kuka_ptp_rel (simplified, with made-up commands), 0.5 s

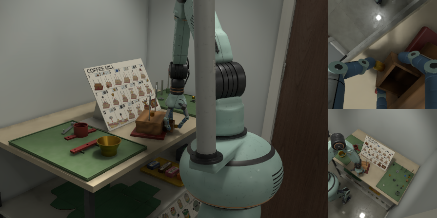R joints 37 30 131 16 15 -75, 271 -221 41, -1 0 -100, 92 39 0, 50, tips 0 -22 144, 34 19 146, -34 17 146. Torso joints 287. Base. Camera -417 937 563, 52 -80 -32, -83 -56 6

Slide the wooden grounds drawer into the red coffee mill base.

GRIP(82.7)
SET_thumb({thumb_x 0.0, thumb_y -25.1, thumb_z 2.3})
SET_index({index_x 26.3, index_y 10.1, index_z 3.1})
SET_middle({middle_x -24.6, middle_y 10.9, middle_z 2.3})
